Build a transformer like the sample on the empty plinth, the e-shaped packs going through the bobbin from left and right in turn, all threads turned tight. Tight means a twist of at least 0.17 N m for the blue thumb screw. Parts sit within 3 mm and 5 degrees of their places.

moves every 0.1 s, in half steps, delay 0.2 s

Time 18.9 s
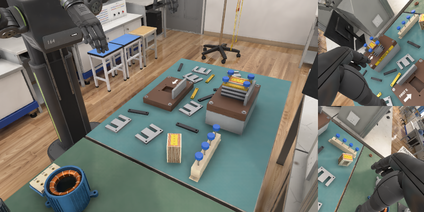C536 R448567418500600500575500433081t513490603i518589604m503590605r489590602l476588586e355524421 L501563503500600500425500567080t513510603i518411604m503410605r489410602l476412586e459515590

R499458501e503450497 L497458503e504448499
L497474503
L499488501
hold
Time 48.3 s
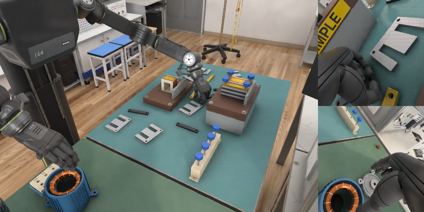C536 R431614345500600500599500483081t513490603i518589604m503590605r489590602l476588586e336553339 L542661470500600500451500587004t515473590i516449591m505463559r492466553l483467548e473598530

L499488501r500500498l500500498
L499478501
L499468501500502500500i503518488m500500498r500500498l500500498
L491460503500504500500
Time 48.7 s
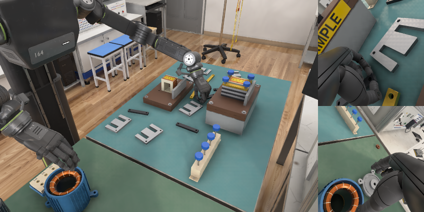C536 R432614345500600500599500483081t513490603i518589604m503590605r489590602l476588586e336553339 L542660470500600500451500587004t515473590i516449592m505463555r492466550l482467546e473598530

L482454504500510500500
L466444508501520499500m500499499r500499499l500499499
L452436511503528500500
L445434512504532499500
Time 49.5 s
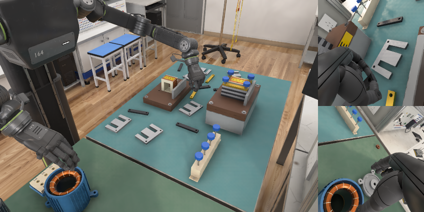C536 R431614345500600500599500483081t513490603i518589604m503590605r489590602l476588586e336553339 L533644472501600502469499595005t515473590i515449592m505462553r492466548l482466543e472591540

L419450518504546499500
L415452519506548500500
L416456518504546499500
L424468516504544499500
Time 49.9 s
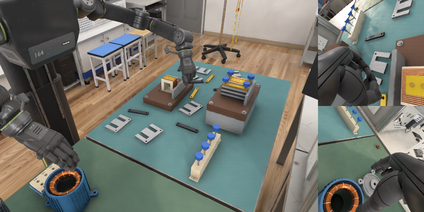C536 R432614345500600500599500483081t513490603i518589604m503590605r489590602l476588586e336553339 L523637474503600504489496599005t515473590i515449592m505462553r492465547l482465543e470584547

L426480516504544499500
L418488519504548499500
L407494522504554499500
L404498522503554497500
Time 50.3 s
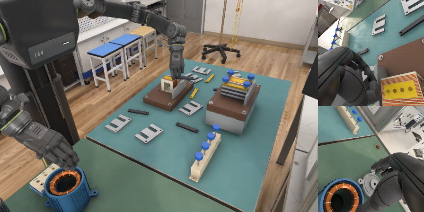C536 R431614345500600500599500483081t513490603i518589604m503590605r489590602l476588586e336553339 L511632477506600506513494599005t515473590i515449592m505462553r492465547l482465543e468578553

L411502521503550497500
L428510518503542497500
L446516514503532497500
L465530510501524499500
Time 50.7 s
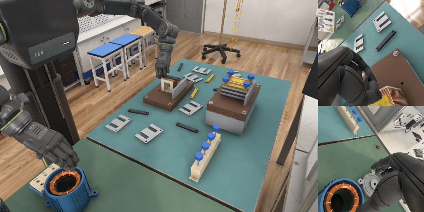C536 R431614345500600500599500483081t513490603i518589604m503590605r489590602l476588586e336553339 L497632480509599506540491591005t515473590i515449592m505462553r492465547l482465542e465572558

L477542508501516499500
L491556506500510500500
L501566504
L504560504
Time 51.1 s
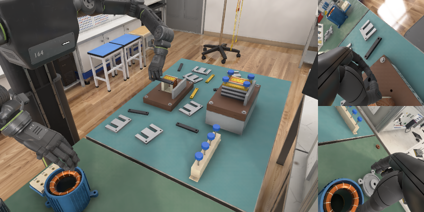C536 R431614345500600500599500483081t513490603i518589604m503590605r489590602l476588586e336553339 L491637482511599505551490585005t515473590i515449592m505462553r492465547l482465542e464571559

L503548503
L501528501
hold
hold
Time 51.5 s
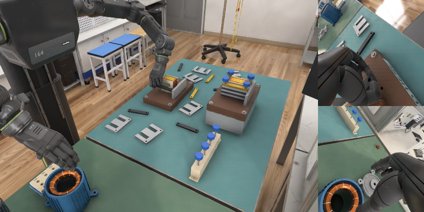C536 R432614345500600500599500483081t513490603i518589604m503590605r489590602l476588586e336553339 L492646482511599505553490584005t515473590i515449592m505462553r492465547l482465543e464577557

hold
hold
L501508501
L504516501500500497500
L506520503500498497500
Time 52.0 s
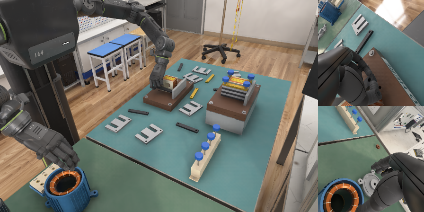C536 R431614345500600500599500483081t513490603i518589604m503590605r489590602l476588586e336553339 L492647482511599505553490584005t515473590i515449592m505462553r492465547l482465542e464578557

L506518503500496497500
L506512503500494500500
L504506504500492500500
L503504503500492500500
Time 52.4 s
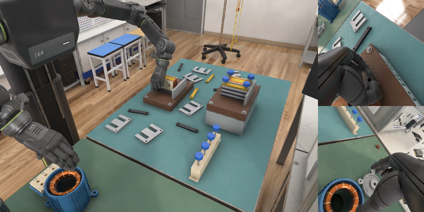C536 R432614345500600500599500483081t513490603i518589604m503590605r489590602l476588586e336553339 L493650482512599505552489585005t515473590i515449592m505462553r492465547l482465543e464580556

L501502504501492499500
L503502503500492497500
L503502503499492499500
L504504501
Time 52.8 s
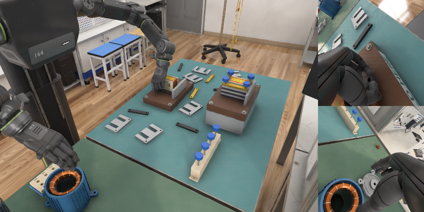C536 R431614345500600500599500483081t513490603i518589604m503590605r489590602l476588586e336553339 L494651483511599506548489587005t514473590i515449592m505462553r492465547l482465542e464580556

L507504501
L506504500
hold
hold
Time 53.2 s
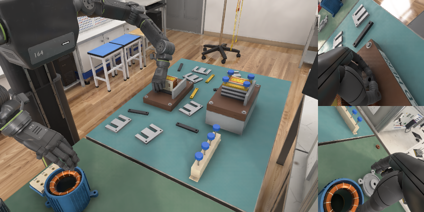C536 R431614345500600500599500483081t513490603i518589604m503590605r489590602l476588586e336553339 L494652483511599506546490588005t514473590i515449592m505462553r492465547l482465542e463580557

hold
L500500500
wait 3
L500500500500500500500t502484491i504516489r499499500
L501500501t501493497i502508496r500499500
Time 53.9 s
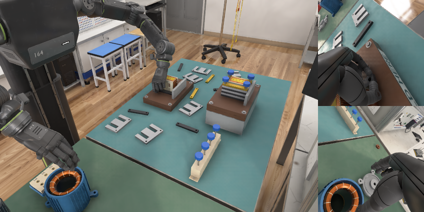C536 R431614345500600500599500483081t513490603i518589604m503590605r489590602l476588586e336553339 L494652483512599506546489588005t514473590i515449592m505462553r492464547l482465542e463580556

L503500500t500501500i500499500r501500500
Lr500501500
L503498500t500502500i499498500
Lt499502500i499497500
Lt499504500i499495500
Lt499504500i499495500m500501504r500502503l500500502
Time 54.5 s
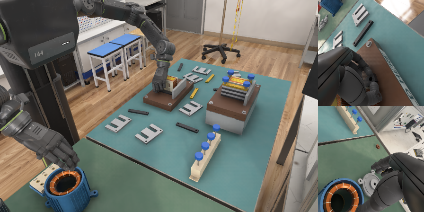C536 R431614345500600500599500483081t513490603i518589604m503590605r489590602l476588586e336553339 L495652483512599506546489588007t515475591i515448591m505462553r492464547l482465542e463580556

Lt500503500m500500505r500502507l501502503
L499500501t500502500m500500505r500501507l500502505
Lm500500505r500501506l500501502
Lm500501504r500500502l500500502
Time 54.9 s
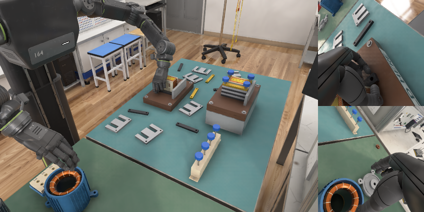C536 R431614345500600500599500483081t513490603i518589604m503590605r489590602l476588586e336553339 L495652483512599506546489588014t514479591i514442592m505463556r492466550l482466544e463580556

Ll500500502
Ll500500503
Lm500500501
Lt500499499l501500503
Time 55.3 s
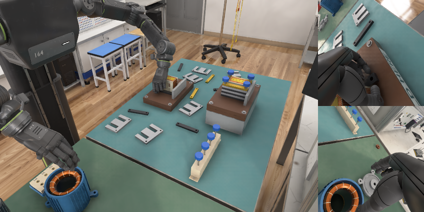C536 R431614345500600500599500483081t513490603i518589604m503590605r489590602l476588586e336553339 L495652483512599506545489588015t514480591i514442591m505464561r492467555l482467547e463580556

L499498501t500499500l501500501
L499492501
L496482501l500501500
L493468501500502500500
L491452503500504500500
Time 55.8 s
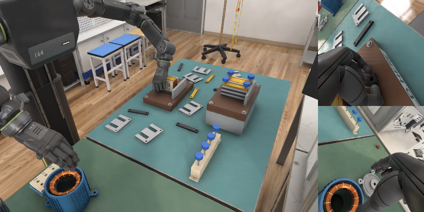C536 R431614345500600500599500483081t513490603i518589604m503590605r489590602l476588586e336553339 L495652483511599506546489588014t514480591i514442592m505464562r492466555l482467550e463580556

L491432503500508500500
L490416501500512500500
L490418501500512500500
L491434503
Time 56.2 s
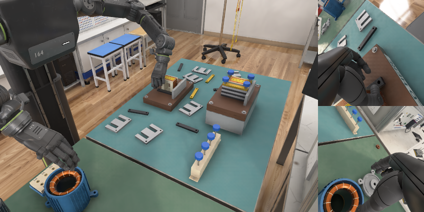C536 R431614345500600500599500483081t513490603i518589604m503590605r489590602l476588586e336553339 L494644483512599506548489587014t514479591i514442592m505464562r492467555l482468551e464576558

L494458503500506500500
hold
hold
hold
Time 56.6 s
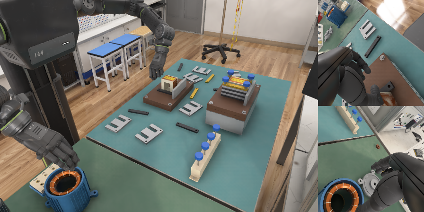C536 R431614345500600500599500483081t513490603i518589604m503590605r489590602l476588586e336553339 L493634483512599505552489585014t514479591i514442592m505464562r492467555l482468551e464570560

hold
Li500500501
Lt501503505i499495507
Lt500513512i498484512
Lt500524513i499474511
Lt501526507i500477504
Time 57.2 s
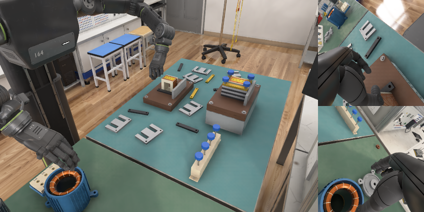C536 R431614345500600500599500483081t513490603i518589604m503590605r489590602l476588586e336553339 L493634483512599505552489584017t514481594i513438597m505464562r492467555l482468551e464569560

Lt499518501i501489500
Lt498509499i500496499
hold
Li500496499
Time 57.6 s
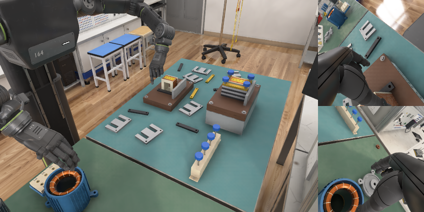C536 R431614345500600500599500483081t513490603i518589604m503590605r489590602l476588586e336553339 L493634483512599505552489584055t515507604i513414605m505464562r492467555l482468551e464569560

hold
L497498497t500492501i500504501
L499494487500500503500t500491501
L496488473501502504500i500506501
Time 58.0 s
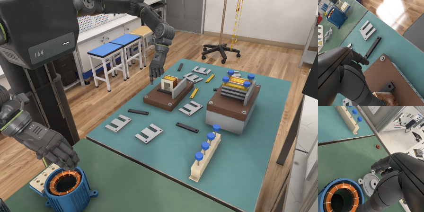C536 R431614345500600500599500483081t513490603i518589604m503590605r489590602l476588586e336553339 L493634483512599505552489584060t513510603i513411604m505464562r492467555l482468551e464569560

L497482455500504506500t500497501i500505501
L495482441500506506500t500490501i500512501m500500499r500500499l500499498
L495490435501504507500t500499500i500502500m500499500r500499500l500500499
L493500431501504507500t500494500i500504500m500500499e533554442
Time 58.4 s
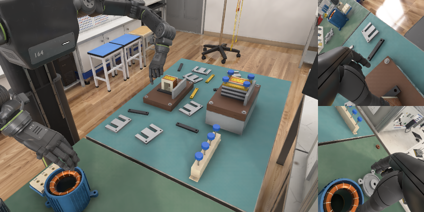C536 R431614345500600500599500483081t513490603i518589604m503590605r489590602l476588586e336553339 L493632479510599505554490584047t513501605i513419606m505464562r492467555l482468550e465573558

L492514415501506510500t500504499i500496499m500500501r500500501l500500501e543546427
L492524395501508510500e554538410
L490534373501510513500e566532384
L490540356503512514500t500502500e567526366
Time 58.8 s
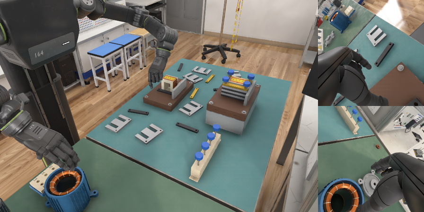C536 R431614345500600500599500483081t513490603i518589604m503590605r489590602l476588586e336553339 L492633467505600506556492582042t513498605i513422605m505464562r492466555l482467550e470582549

L488544346501514516500e565520349
L488546343504514516500e552518339
L488546346503512514500e539512332
L488544354504510513500e521514336
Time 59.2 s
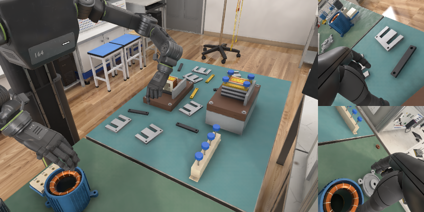C536 R432614345500600500599500483081t513490603i518589604m503590605r489590602l476588586e336553339 L490639445497600508562496578046t513501604i513421605m505464563r492466556l482467550e480587529

L489542378503508511500e508510354
L491540405500508508500e501504381
L493536439
L496530467499502501500
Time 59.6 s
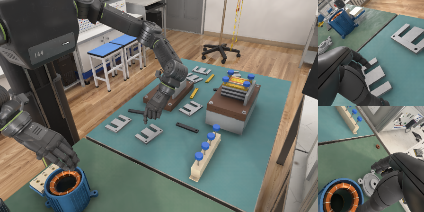C536 R431614345500600500599500483081t513490603i518589604m503590605r489590602l476588586e336553339 L488647422489599511567499574046t513501604i513421605m505464563r492466556l482467550e485590503

hold
hold
L499504501
hold
